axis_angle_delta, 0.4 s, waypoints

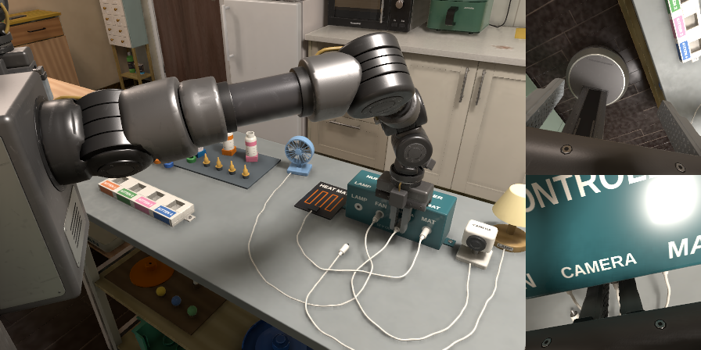R 157 -809 54, 0 0 -100, -79 -61 0, 12. L 383 -54 366, 0 0 -100, 0 -100 0, 110. Base. Camera -495 -328 665, 83 -21 -52, -27 -96 -5

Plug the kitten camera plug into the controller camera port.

right position: 0.9 -1.1 0.0; rotation: -0.76 -0.61 0.23 0.2; gripper: 0.0
left position: 0.0 0.0 0.0
base: 0.0 0.0 0.0
